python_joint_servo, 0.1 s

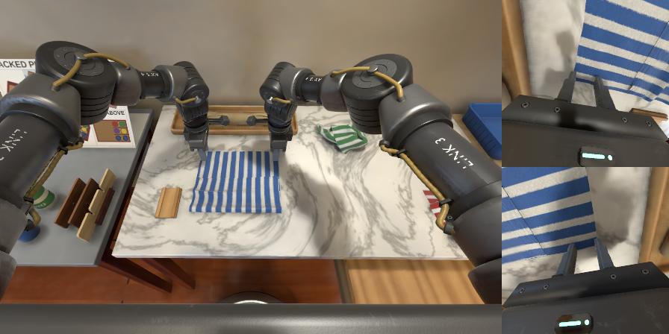R joints 86 -3 -121 49 -63 16 -123, 626 -83 844, 0 -1 -100, 100 0 0, 34. L joints 89 7 -125 60 -58 16 58, 627 162 844, 0 0 -100, -100 0 0, 34. Torso joints 776. Base. Head 0 54. Camera 124 0 1462, 58 0 -81, 0 -100 0
right.servo_j([1.499, -0.056, -2.115, 0.855, -1.103, 0.280, -2.141])
right.gripper.move(0.034)
left.servo_j([1.550, 0.130, -2.179, 1.045, -1.011, 0.272, 1.004])
left.gripper.move(0.034)
torso.move(0.776)
base.move(0.000, 0.000, 0.000)
head.move(0.001, 0.950)

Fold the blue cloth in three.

right.servo_j([1.493, -0.062, -2.121, 0.840, -1.098, 0.284, -2.146])
left.servo_j([1.545, 0.130, -2.181, 1.041, -1.007, 0.270, 1.003])
head.move(0.004, 0.950)
